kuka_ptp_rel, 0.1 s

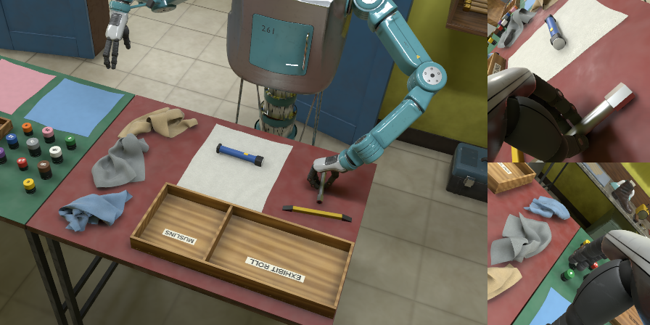R joints -20 46 55 130 66 -90 1, 324 -478 1005, 0 0 -100, 100 0 0, 96, tips 15 -12 123, 21 106 124, 4 106 125. L joints 54 53 -75 85 104 -52 -73, 436 242 782, -1 0 -100, -7 100 0, 10, tips 16 -32 124, 22 -57 125, 4 -57 125. Torso joints 321. Base. Camera 1647 282 2025, -69 -17 -70, -29 95 6

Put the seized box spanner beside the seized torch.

R: PTP_REL {A1 0.02, A2 0.04, A3 -0.05, A4 0.01, A5 -0.02, A6 0.00, A7 0.05}
L: PTP_REL {A1 0.58, A2 0.83, A3 -0.09, A4 2.77, A5 -1.48, A6 0.85, A7 4.13}
L: GRIP(0.0)
